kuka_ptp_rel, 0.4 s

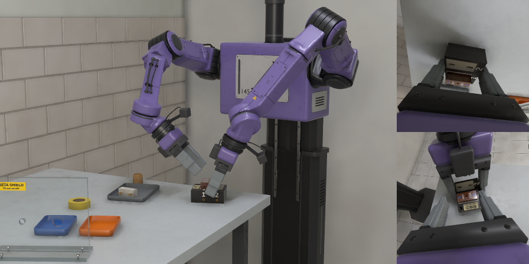R joints 108 -2 28 58 41 -75 89, 549 47 89, -30 64 -71, 90 43 0, 66. L joints 123 15 25 98 -18 -22 -37, 542 92 34, 18 -37 -91, 89 45 0, 70. Torso joints 719. Camera 1996 1089 494, -80 -58 -17, -58 81 0

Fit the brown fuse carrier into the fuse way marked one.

R: PTP_REL {A1 2.44, A2 2.01, A3 -0.14, A4 2.56, A5 0.16, A6 -0.54, A7 0.40}
L: PTP_REL {A1 -1.73, A2 -6.26, A3 -3.98, A4 -9.34, A5 6.28, A6 -0.61, A7 11.08}
L: GRIP(59.5)
